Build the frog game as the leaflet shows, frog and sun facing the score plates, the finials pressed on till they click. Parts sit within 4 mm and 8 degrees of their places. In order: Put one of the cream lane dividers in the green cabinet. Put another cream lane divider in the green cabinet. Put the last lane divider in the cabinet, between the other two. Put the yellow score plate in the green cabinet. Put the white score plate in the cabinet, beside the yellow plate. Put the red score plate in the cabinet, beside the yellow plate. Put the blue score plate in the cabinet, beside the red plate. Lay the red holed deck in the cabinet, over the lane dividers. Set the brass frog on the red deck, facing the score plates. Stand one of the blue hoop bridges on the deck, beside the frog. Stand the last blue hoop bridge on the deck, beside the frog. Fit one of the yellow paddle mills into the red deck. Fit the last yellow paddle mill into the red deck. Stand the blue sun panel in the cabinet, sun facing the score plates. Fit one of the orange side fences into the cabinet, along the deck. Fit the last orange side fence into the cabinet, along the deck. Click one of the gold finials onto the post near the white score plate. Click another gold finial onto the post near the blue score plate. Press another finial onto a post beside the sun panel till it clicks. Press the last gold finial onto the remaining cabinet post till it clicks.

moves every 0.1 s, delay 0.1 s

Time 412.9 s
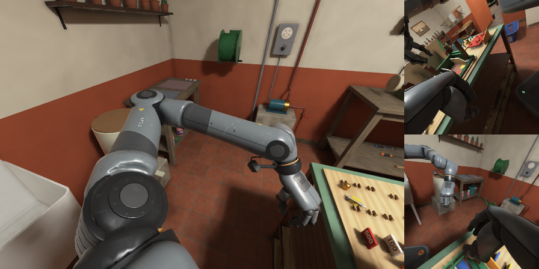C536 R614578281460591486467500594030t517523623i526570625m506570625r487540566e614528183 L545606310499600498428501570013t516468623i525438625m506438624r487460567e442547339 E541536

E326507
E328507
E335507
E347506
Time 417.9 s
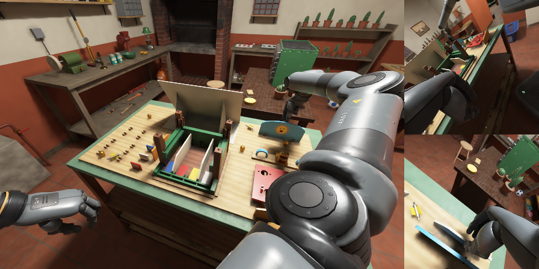C539 R610608412489595471533531589016t516531624i525563625m506563625r487540567e585534320 L424604287501600499419501441013t516468623i525438625m506438624r487460567e378546191 E461540

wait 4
R499499500
hold
hold
hold
R498502499
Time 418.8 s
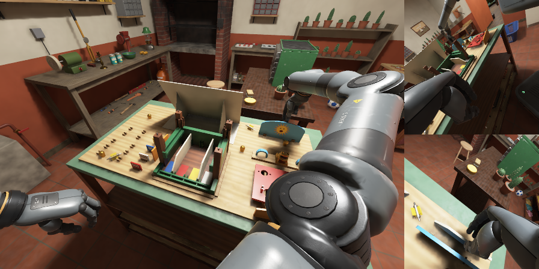C539 R610607412489595471533531589016t516531624i525563625m506563625r487540567e585534320 L424604287501600499419501441013t516468623i525438625m506438624r487460567e378546191 E461540

R496505499501501500500
R497511499
R499516500
R500519500
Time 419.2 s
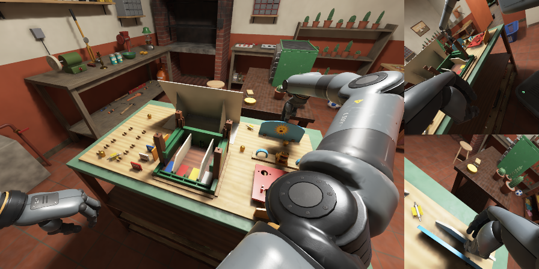C539 R609612412489595471533531589016t516531624i525563625m506563625r487540567e585535320 L424604287501600499419501441013t516468623i525438625m506438624r487460567e378546191 E461540

R500518500
R501510499
R500503500t500503500i500498500m500497500
Rt500506500i500495500m500494500
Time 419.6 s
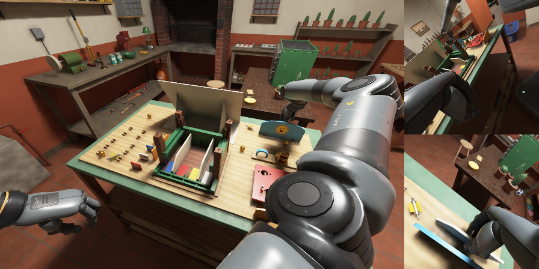C540 R609617412489595471533531589015t516531624i525563625m506563625r487540567e585536321 L424604287501600499419501441013t516468623i525438625m506438624r487460567e378546191 E461540

R500500502
R501500503t500505500i500495500m500494500
R501500503t500505500i500495500m500494500
R501500502t501500500i500495500m500499499
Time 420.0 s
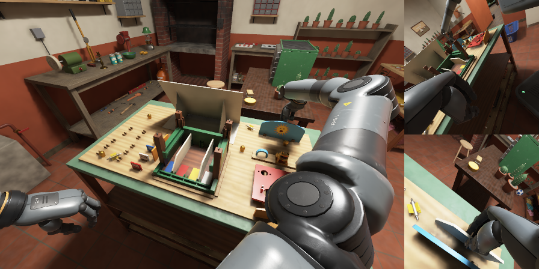C540 R609617413489595472533531589005t516536624i524558625m506557625r487540567e584537322 L424604287501600499419501441013t516468623i525438625m506438624r487460567e378546191 E461540

R501500502t501502499i500499500m500498499
Rt502513496i500495498m500493497r500500498
Rt503524491i499491496m500489495r500500497
Rt504530487i499487494m500486493
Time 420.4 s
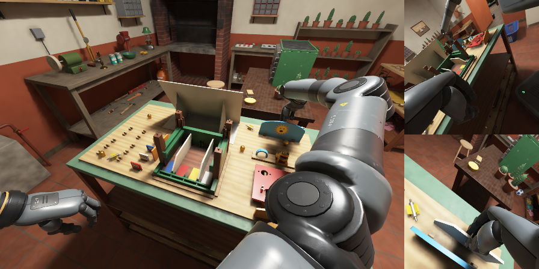C540 R609617414489595471533531589001t517538624i524556625m506555625r487540565e583538323 L424604287501600499419501441013t516468623i525438625m506438624r487460567e378546191 E461540

R501497500t503528487i499485493r500500497
R501490500503500499500m500486492r500500497
R500482500506500498500r500500497
R499478499507500498500r500500497
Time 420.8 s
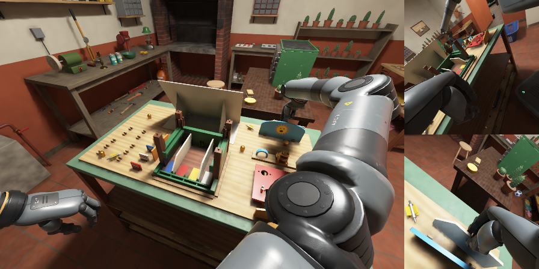C540 R610613414491596475534526590000t517539623i524556625m506555625r487540562e586535319 L424604287501600499419501441013t516468623i525438625m506438624r487460567e378546190 E461540

R499477499507500498500
R499478499506500498500r500500497
R499480500506500498500
R500487500
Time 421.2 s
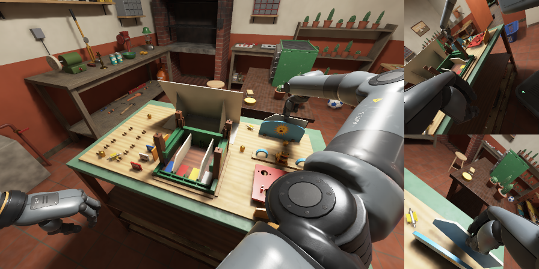C540 R609604414494599485535516592000t517539623i524556625m506555625r487540558e590530312 L424604287501600499419501441013t516468623i525438625m506438624r487460567e378546191 E461540

Rr500501499
hold
hold
Rr500501499
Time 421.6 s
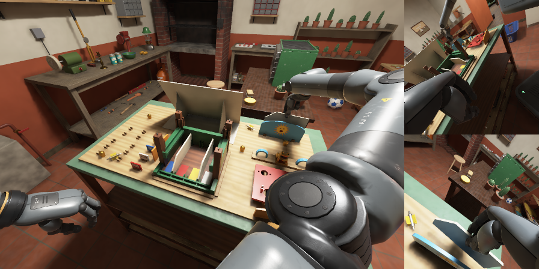C540 R610603414494599486535515593000t517539623i524556625m506555625r487541557e591529311 L424604287501600499419501441013t516468623i525438625m506438624r487460567e378546191 E461540

hold
R500500499
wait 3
R500483500
R499466499500499499500
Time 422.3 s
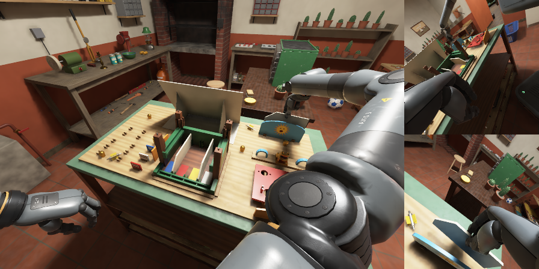C540 R609602414494599485535516592000t517539623i524556625m506555625r487542557e591529311 L424604287501600499419501441013t516468623i525438625m506438624r487460567e378546191 E461540

R494452496501497499500
R487445493501495500500e508493485
R479445489501492501500e510496483
R470451485501488501500
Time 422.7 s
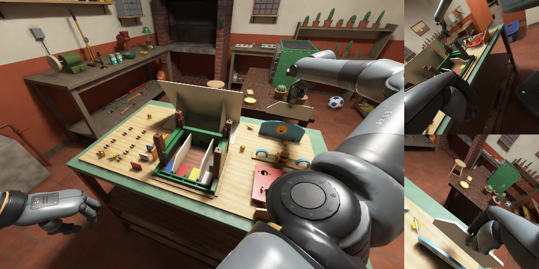C540 R607584413495599487531514594000t517539623i524556625m506555625r487542557e593526306 L424604287501600499419501441013t516468623i525438625m506438624r487460567e378546191 E461540

R461461481501484500500
R454471477501481501500
R448481475502479501500
R445489474502478501500
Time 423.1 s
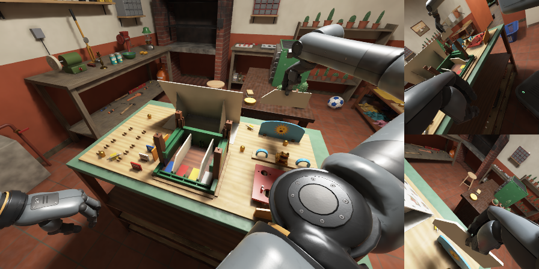C539 R588566404498599488506512599000t517539623i524556625m506555625r487542557e598524295 L424605287501600499419501441013t516468623i525438625m506438624r487460567e378546191 E461540

R444496473502478501500
R445500473501478502500
R444501473501477502500t503526488i499484493r500501500e504504492
R443501473502477502500e503505496
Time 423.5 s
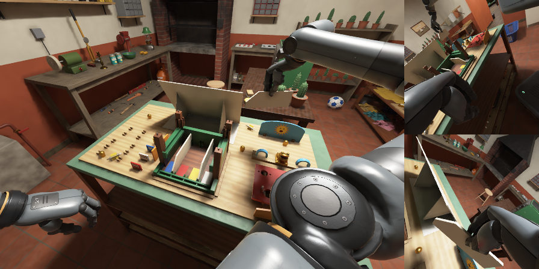C539 R565564393500600491473508596000t517539623i524556625m506555625r487542557e600525289 L424605287501600499419501441013t516468623i525438625m506438624r487460567e378546191 E461540

R444501473502478502500e502505499
R444502473501478501500
R444502473501477501500
R444501473502478502500
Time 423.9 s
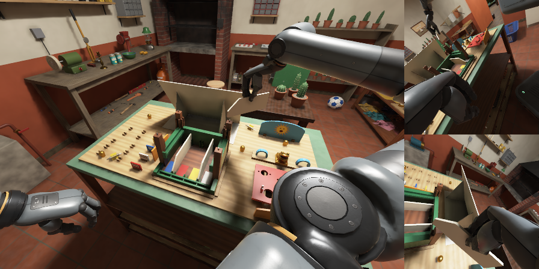C539 R544564383501600494447505584000t516539623i524556625m506555625r486543557e601526289 L424604287501600499419501441013t516468623i525438625m506438624r487460567e378546191 E461540

R445501473502478502500
R445502473502478502500
R447505474502478501500
R450511475502480501500
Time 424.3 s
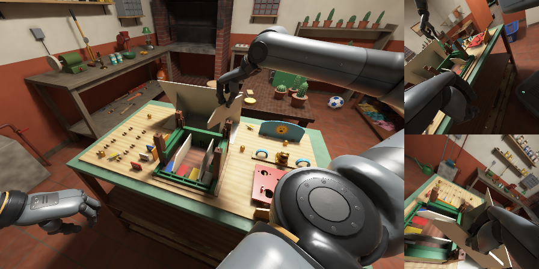C539 R517565371501600499419501559000t516539623i524556625m506555625r486543557e598526296 L424604287501600499419501441013t516468623i525438625m506438624r487460567e378546191 E461540

R454520478501482502500
R460528481501484502500
R469535485501487501500
R477540488501491501500
